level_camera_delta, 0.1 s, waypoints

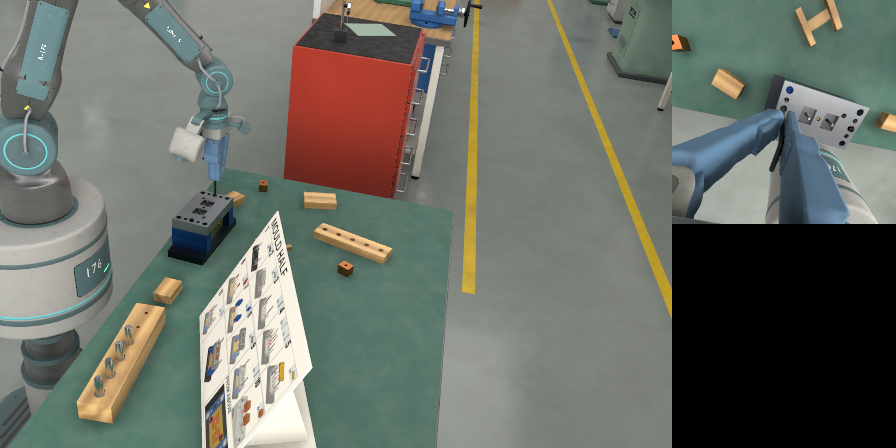R -218 770 1398, 2 100 -1, -25 -1 -97, 4. Base. Camera 924, 6 53 84, 99 -11 0

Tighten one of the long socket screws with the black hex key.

R500502501500531501496 B500500500
